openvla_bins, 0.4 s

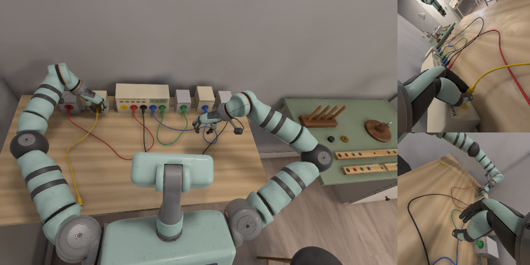R 17 -5 855, -19 55 81, -98 -18 -11, 26, tips 13 20 104, 18 59 105, 4 59 105. L -430 -91 949, -19 55 81, -98 -7 -18, 6, tips 12 -28 104, 15 -47 105, 3 -46 105. Base. Camera 1653, 19 -55 -81

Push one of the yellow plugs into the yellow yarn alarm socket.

128 128 128 128 128 128 84 128 128 128 128 128 128 128 128 128 127 127 130 128 132 132 0 128 128 128 128 128 128 128 128 128 128 128 128
